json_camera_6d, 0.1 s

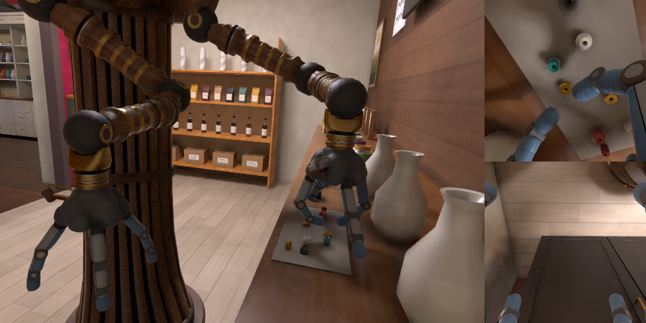R -299 220 618, -5 97 23, 87 -7 49, 195, tips 0 -110 179, 109 0 179, 0 109 179, -109 0 179. L 199 144 681, -5 97 23, -100 -3 -9, 29, tips 0 25 163, 144 0 159, 0 -24 163, -144 0 160. Base. Camera 1273, 5 -97 -23
{"right": {"position": [-0.299, 0.220, 0.618], "rotation": [-0.490, -0.229, 0.841, 0.870, -0.071, 0.487], "gripper": 0.195, "thumb": [0.000, -0.110, 0.179], "index": [0.109, 0.000, 0.179], "middle": [0.000, 0.109, 0.179], "ring": [-0.109, 0.000, 0.179]}, "left": {"position": [0.199, 0.144, 0.681], "rotation": [0.080, 0.237, -0.968, -0.996, -0.028, -0.089], "gripper": 0.029, "thumb": [0.000, 0.025, 0.163], "index": [0.144, 0.000, 0.159], "middle": [0.000, -0.024, 0.163], "ring": [-0.144, 0.000, 0.160]}, "base": [0.000, 0.000, 0.000]}

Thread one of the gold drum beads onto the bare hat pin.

{"right": {"position": [-0.299, 0.220, 0.618], "rotation": [-0.490, -0.229, 0.841, 0.870, -0.071, 0.487], "gripper": 0.195, "thumb": [0.000, -0.110, 0.179], "index": [0.109, 0.000, 0.179], "middle": [0.000, 0.109, 0.179], "ring": [-0.109, 0.000, 0.179]}, "left": {"position": [0.198, 0.152, 0.683], "rotation": [0.080, 0.237, -0.968, -0.996, -0.028, -0.089], "gripper": 0.029, "thumb": [0.000, 0.024, 0.163], "index": [0.146, 0.000, 0.157], "middle": [0.000, -0.024, 0.163], "ring": [-0.146, 0.000, 0.157]}, "base": [0.000, 0.000, 0.000]}
